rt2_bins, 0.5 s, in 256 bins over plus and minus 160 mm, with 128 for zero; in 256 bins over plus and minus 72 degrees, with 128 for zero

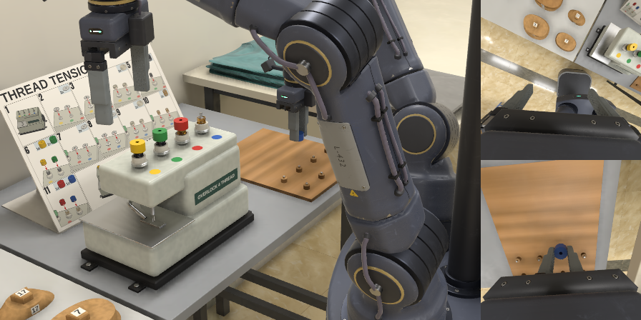R 355 -514 68, 1 0 -100, -34 -94 0, 24. L 424 221 430, 0 0 -100, 0 -100 0, 110. Base. Camera -12 1118 808, 27 -86 -43, -96 -28 -3

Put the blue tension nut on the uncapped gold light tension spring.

0 153 194 184 128 128 128 221 128 128 128 128 128 128 0 128 128 128
